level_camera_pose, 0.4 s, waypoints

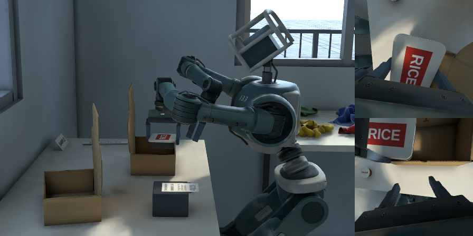R 66 544 2050, -36 92 -18, -27 8 96, 76. L -46 543 1976, -1 100 -6, -100 0 8, 98. Base. Camera 668, 0 22 97, 100 -1 0
R516636763464592482473508596076 L488636744499600494400500508098 B500500500

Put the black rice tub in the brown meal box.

R518639733465586463434506575076 L479637760500600500400500501094
